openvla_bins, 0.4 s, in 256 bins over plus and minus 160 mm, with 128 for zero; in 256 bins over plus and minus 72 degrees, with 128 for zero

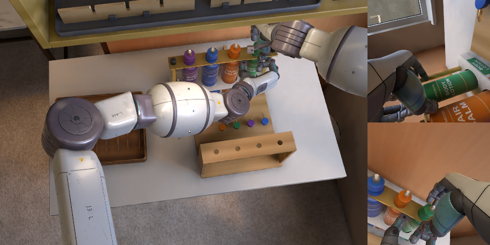R 235 -237 1113, 2 34 94, -10 -94 34, 52, tips 21 22 153, 29 95 154, 6 93 154. L 239 -200 1163, -3 -74 67, -100 4 -1, 36, tips 21 -19 153, 21 -97 154, 9 -54 92. Base. Camera 1195, 0 -34 -94

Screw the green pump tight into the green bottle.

129 128 128 128 112 83 96 128 131 128 128 127 128 127 127 128 128 128 128 128 128 128 78 128 128 128 128 128 128 128 128 128 128 128 128
